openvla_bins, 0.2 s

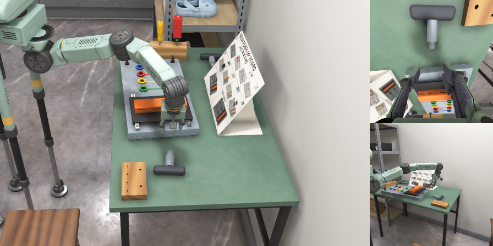R -49 14 1628, -7 52 85, -100 -4 -6, 52. Base. Camera 1197, 6 -76 -64

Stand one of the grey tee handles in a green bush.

128 155 113 131 129 129 111 128 128 128
